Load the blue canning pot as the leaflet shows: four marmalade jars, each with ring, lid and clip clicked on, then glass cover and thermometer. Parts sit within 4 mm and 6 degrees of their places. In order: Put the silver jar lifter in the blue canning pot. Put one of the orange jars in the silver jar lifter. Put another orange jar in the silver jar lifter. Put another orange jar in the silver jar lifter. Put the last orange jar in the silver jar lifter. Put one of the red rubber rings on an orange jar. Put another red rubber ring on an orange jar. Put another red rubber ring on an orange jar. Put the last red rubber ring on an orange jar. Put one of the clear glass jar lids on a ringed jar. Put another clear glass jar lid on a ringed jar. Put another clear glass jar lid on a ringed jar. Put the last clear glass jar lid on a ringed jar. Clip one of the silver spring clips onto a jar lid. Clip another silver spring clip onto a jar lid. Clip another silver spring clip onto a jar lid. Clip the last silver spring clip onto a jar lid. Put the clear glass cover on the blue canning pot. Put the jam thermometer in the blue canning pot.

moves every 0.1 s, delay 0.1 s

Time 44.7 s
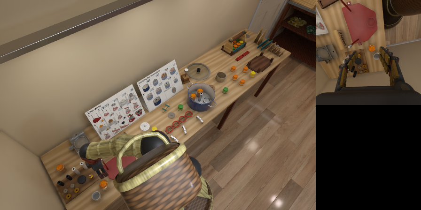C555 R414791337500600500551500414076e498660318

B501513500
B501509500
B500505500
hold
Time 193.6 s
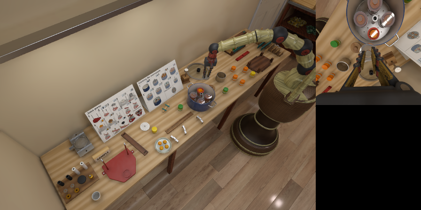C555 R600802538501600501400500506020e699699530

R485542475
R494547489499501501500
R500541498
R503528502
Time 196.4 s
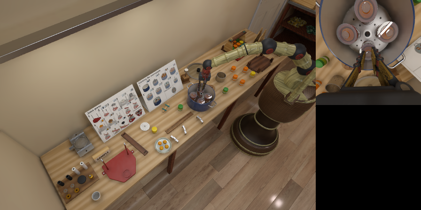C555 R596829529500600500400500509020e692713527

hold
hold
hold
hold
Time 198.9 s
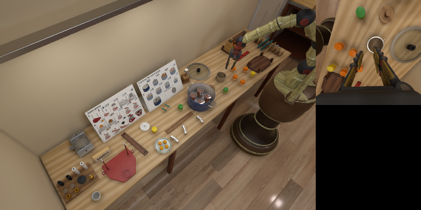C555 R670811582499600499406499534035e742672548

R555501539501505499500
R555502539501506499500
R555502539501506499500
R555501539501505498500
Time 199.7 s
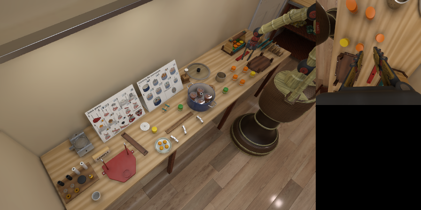C555 R716814615499600499412499548035e762668559

R556501540501506499500
R555501540501505499500
R555501540501505499500
R555502540501505498500
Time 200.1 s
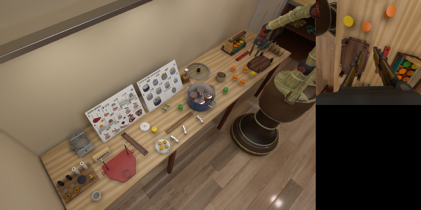C555 R740815631498600499417499555035e771669566

R555502539501505498500
R554502539501505499500
R555502539501506499500
R555501539501506499500
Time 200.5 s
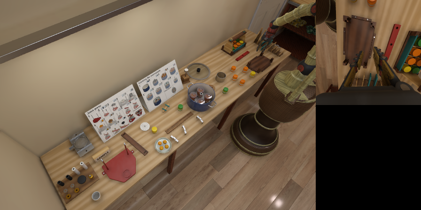C555 R763816648498600499421499562035e779672576

R555501539501505498500
R555501539501505498500
R554501539501505499500
R554501538501505499500
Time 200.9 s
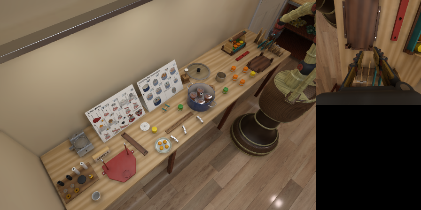C555 R787818665499600499426499568035e789678587

R554501538501506499500
R554501538501506499500
R554501539501505499500
R555502539501505498500
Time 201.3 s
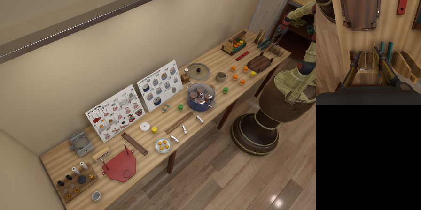C555 R810819681498600499432500573035e799686598

R555503539501505498500
R552506537501505499500
R544515530501505499500
R533524522501504499500
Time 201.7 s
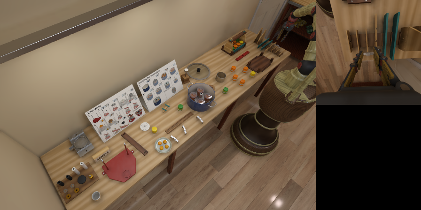C555 R832823697499600499438500578035e810699610

R518524512
R507518505
R501507501
hold
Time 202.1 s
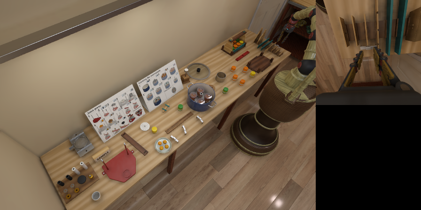C555 R837831700499600499439500579035e813706614

R500498499
hold
hold
hold
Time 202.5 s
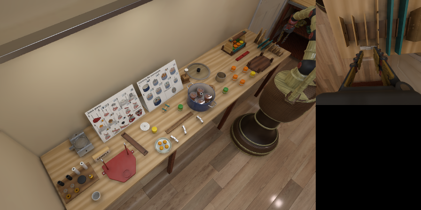C555 R837831700500600500439500579035e813706614

R499498498
R498498497
hold
hold
hold
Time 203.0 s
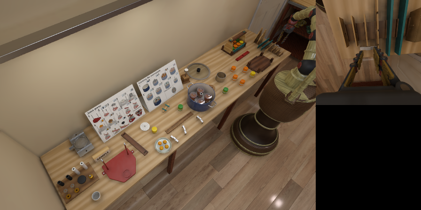C555 R837831700500600500439500579035e813706614

R500506499
R500513499500499500500
R500517498500498500500
R501514499
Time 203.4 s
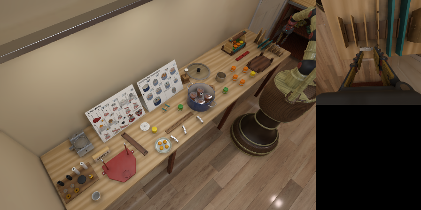C555 R837837700500600499438500579035e813709615

R500508499
R500501499
hold
hold
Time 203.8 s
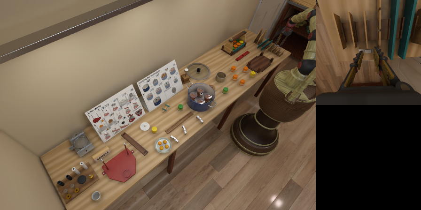C555 R837839700500600500438500578035e814710616

hold
hold
R500499498
R500501498
R500502499
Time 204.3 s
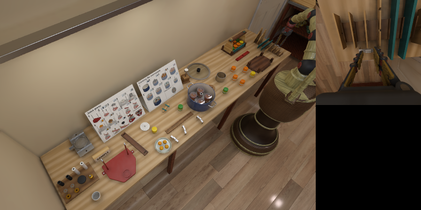C555 R837840700500600500438500578035e814710616

R500503499
R500503499
R500503498
R500502498
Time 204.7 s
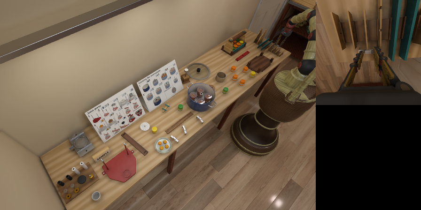C555 R837842700500600500438500578035e814712617

R500502498
R500502499
hold
R500498499500500500497
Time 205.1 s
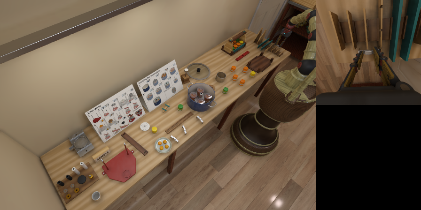C555 R837843700500600500438500578035e814713617

hold
hold
hold
hold
hold
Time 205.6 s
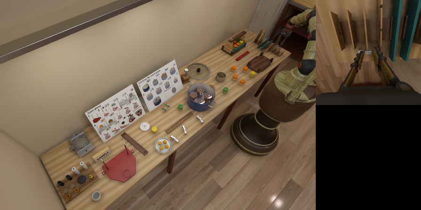C555 R837843700500600499438500578032e814713617

R499498498501500500468
hold
hold
hold
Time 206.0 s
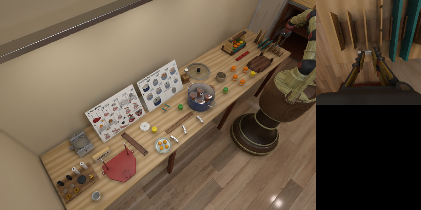C555 R837843700500600500438500578024e814712617

hold
hold
hold
hold
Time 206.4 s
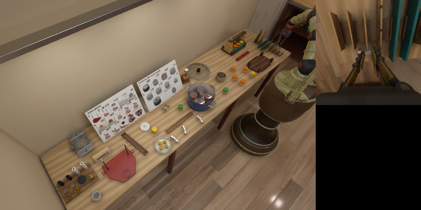C555 R837843700500600500438500578023e814712617

R500491499
R500481499
R500465499
R500452498
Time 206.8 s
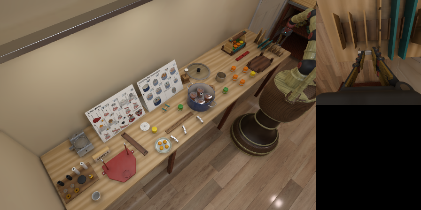C555 R837836700500600501438500578023e813708615

R497441495
R491438490499499500500
R476449479499493500500
R462466467499488500500
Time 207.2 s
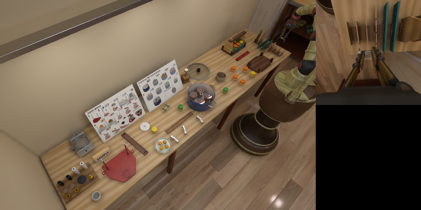C555 R832812696500600501434499576023e809692605

R452484460499485500500
R449494457499485501500
R449499456499485501500
R449499457499485501500
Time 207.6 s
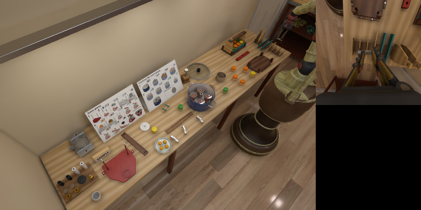C555 R808808676500600501418500557023e798679592

R448499456499485501500
R448499455499485501500
R448498456499485501500
R449499456499485501500
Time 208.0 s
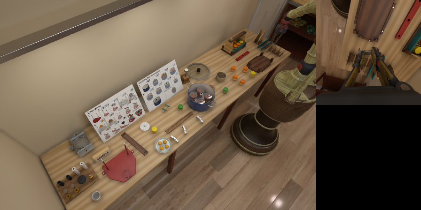C555 R788808660500600501408500540023e789672579

R449499456499486501500
R448499456499486501500
R448499456499485501500
R448499455499485501500
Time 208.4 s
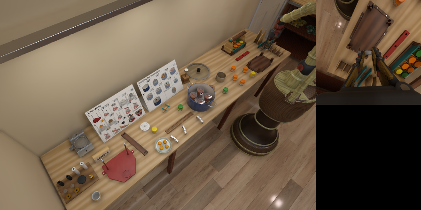C555 R766808642501600501402500519023e781667566

R448499456499485501500
R448499456499485501500
R448499456499485501500
R449499456499485501500
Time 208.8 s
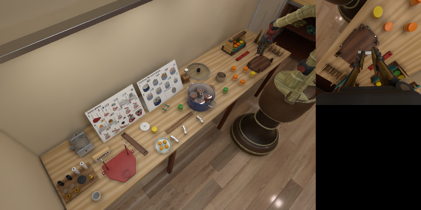C555 R741808621501600501400501494023e774664556

R449500456499485502500
R450503457499486502500
R458512464499488501500
R468522472499490501500
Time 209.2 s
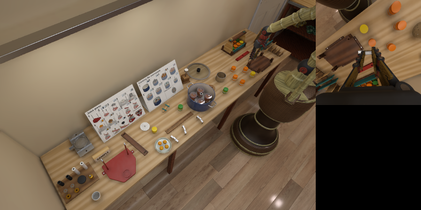C555 R723810606501600501403502476023e768664551

R482524484499494502500
R493518494
R500509499
hold
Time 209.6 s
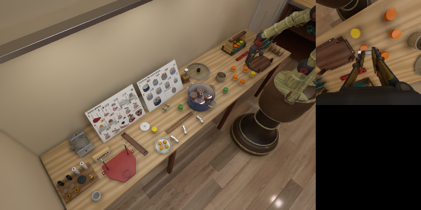C555 R718819602500600500404500471023e763667554

hold
hold
hold
hold
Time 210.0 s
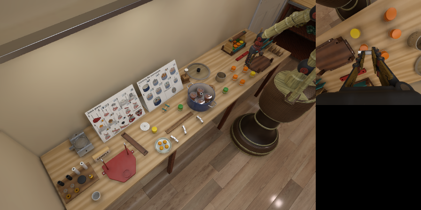C555 R718819602500600500404500471023e763667554

R502499501
hold
hold
R502498500
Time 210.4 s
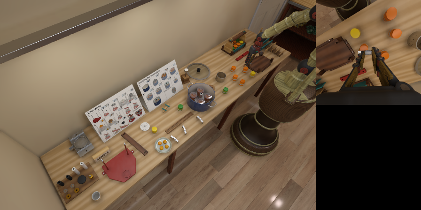C555 R718819602500600500404500471023e763667554

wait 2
B500502500
R501499500 B501509500
B501519500
B502528500
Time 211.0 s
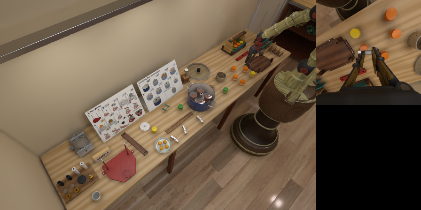C555 R717819601499600500404499471023e760667551

B503537500
B503546500
B503553499
B504558499
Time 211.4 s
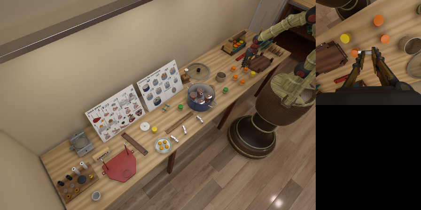C555 R703819590499600500404500471023e745667539

B504562500
B504565500
B505566500
B505566500
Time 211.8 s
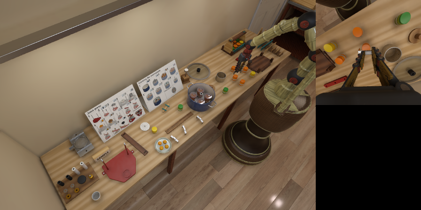C555 R679819570500600500404500471023e724667521

B504564500
B504560500
B504555500
B503549499
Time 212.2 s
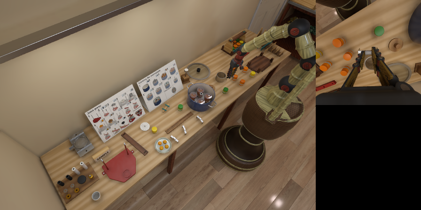C555 R661819555500600501404500471023e704667504

B502541499
B502533500
B502524500
B501514500
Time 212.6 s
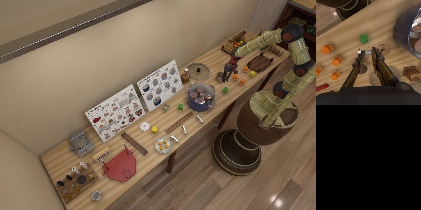C555 R648819544500600501404500472023e693667495

hold
hold
hold
hold
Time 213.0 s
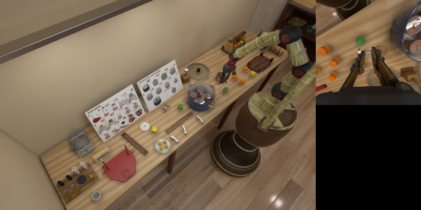C555 R647819543499600500404500472023e692667494

hold
R500492499
R501484499
R497472496
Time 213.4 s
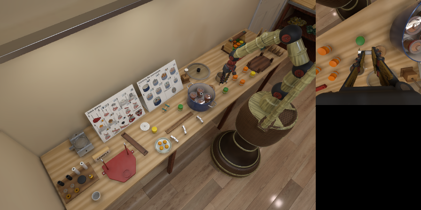C555 R647817543500600501404500471023e693666492

R492463490500498500500
R480460481500492500500
R468463472499486500500
R459473466499485500500
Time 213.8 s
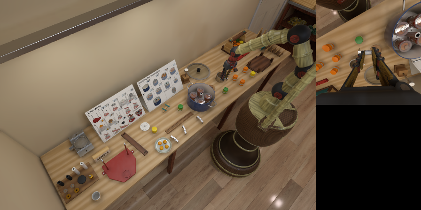C555 R640802537499600502407500464023e698661483

R455484462499486500500
R454494460499486500500
R455503461498486500500
R462520467498488501500
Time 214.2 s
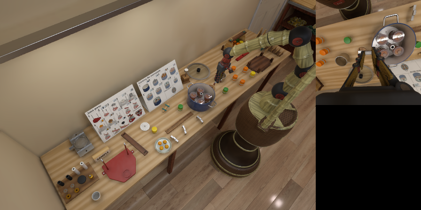C555 R621796521501600502416502445023e690662480

R471537475499491502500
R485545486
R496542495
R502531499
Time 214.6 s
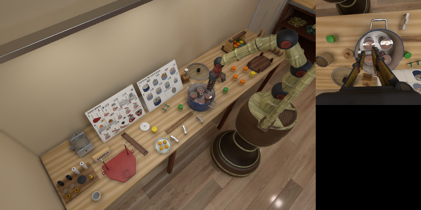C555 R609812512500600501423501437023e676669483

R502519500
R502508499
hold
hold
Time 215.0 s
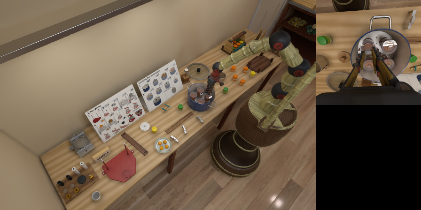C555 R610820512499600500423500437023e674671484

hold
hold
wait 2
R502499500
R503500500
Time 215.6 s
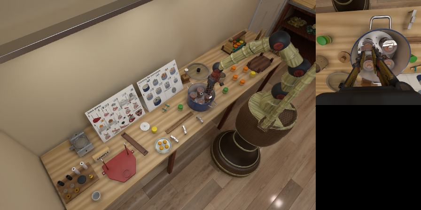C555 R610820512499600500423500437023e674671484

R503502500500499500500
R502503499
R501503499
R501503500
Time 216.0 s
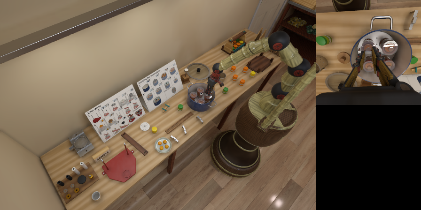C555 R610822512500600500423500436023e673672485

R502503500
R502503500
R501503500
R501504500
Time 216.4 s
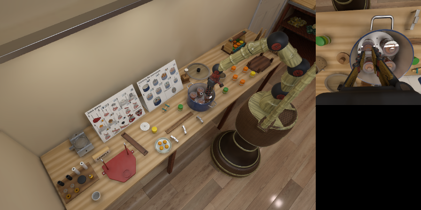C555 R610824512499600500423500436023e671673485

R501504500
R502503500
R502502500
hold
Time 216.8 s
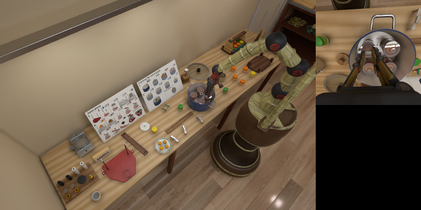C555 R610825512499600500423500436023e670673486

hold
R501502500
R501504499
R502506499
R502508499
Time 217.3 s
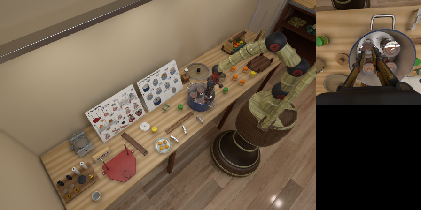C555 R610826512499600500423500436023e670674486

R503510499
R503512499
hold
hold
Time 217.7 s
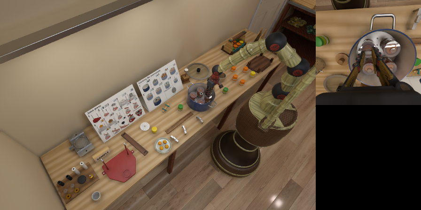C555 R610826512499600501423500436023e669674486

hold
R503507499
R502503499
R502501499
R501500499500500500513
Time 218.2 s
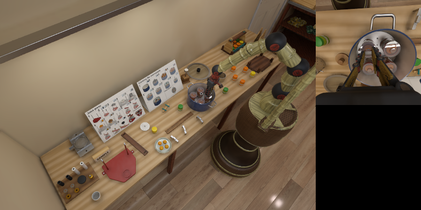C555 R610826512500600500423500436023e670674486

hold
hold
hold
hold
